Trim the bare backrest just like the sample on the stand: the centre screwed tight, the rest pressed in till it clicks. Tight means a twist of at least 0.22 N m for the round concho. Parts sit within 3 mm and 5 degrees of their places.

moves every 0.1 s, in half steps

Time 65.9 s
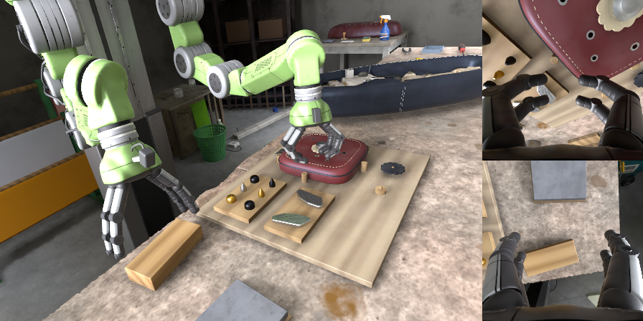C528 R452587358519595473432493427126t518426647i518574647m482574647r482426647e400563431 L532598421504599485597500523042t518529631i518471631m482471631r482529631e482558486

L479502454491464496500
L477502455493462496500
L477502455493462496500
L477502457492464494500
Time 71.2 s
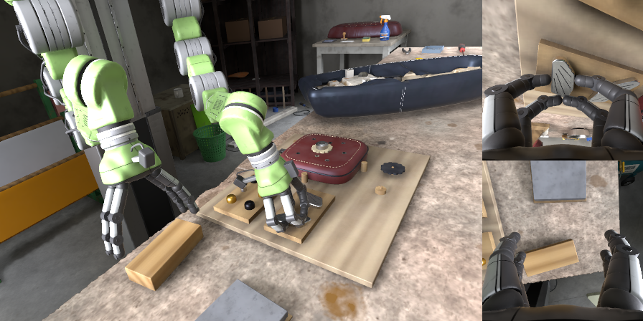C528 R452587358519595474432493427126t518426647i518574647m482574647r482426647e400563431 L516613384534593488534500594031t518524630i518476630m482493631r482507631e470560465

Lt500495500i500503500m500503498r500497498
Lt500492498i500508497m500506495r500494495
Lt500490497i500511496m500509493r500491493
Lm500508494r500492494
Lt500491497i500512496m500510495r500490495
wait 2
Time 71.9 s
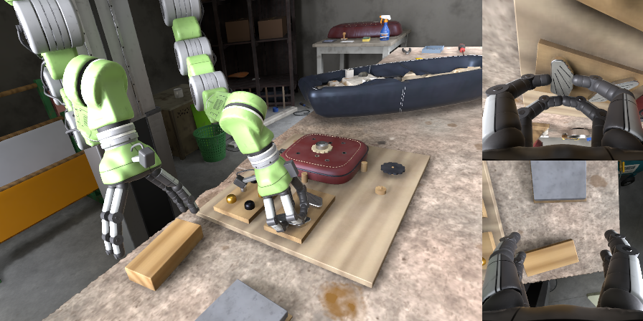C528 R452587358519595473432493427126t518426647i518574647m482574647r482426647e400563431 L516613384534593488534500594027t518520630i518477630m482494630r482506630e470560465

L498490501
L498480501
L501462502t500493497i500511496m500508495r500492495
L502452506t500495498i500508497m500505497r500495497
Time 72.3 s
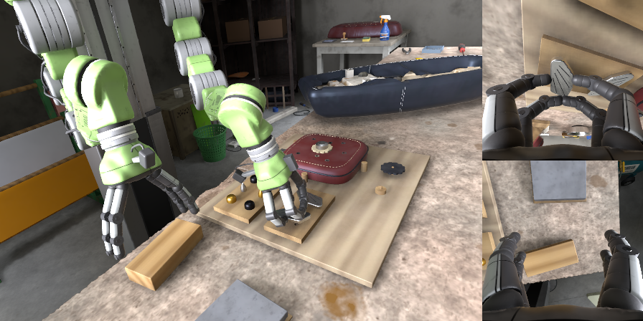C528 R452587358519595474432493427126t518426647i518574647m482574647r482426647e400563431 L516609384534593488534500594027t519520631i518477631m482494630r482506630e470559465

L511452524t500496499i500507498m500504498r500496498
L525460545t500496498i500508497r500495497
L538472568t500494498m500506497r500494497
L548484582t500494497i500510496m500507496r500493496
